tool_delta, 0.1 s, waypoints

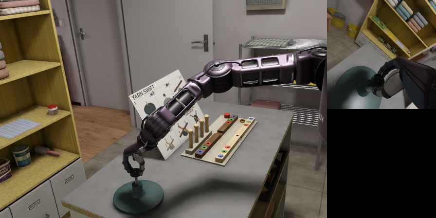R -136 554 848, -1 100 1, -84 -1 55, 32, tips 13 16 104, 20 60 105, 5 61 105, -9 36 47, -18 35 43. Base. Camera 666, -3 38 93, 100 7 0

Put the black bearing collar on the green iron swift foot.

R500500503501501500485t501513498i500495499m500493498r500500500l501499501 B500500500
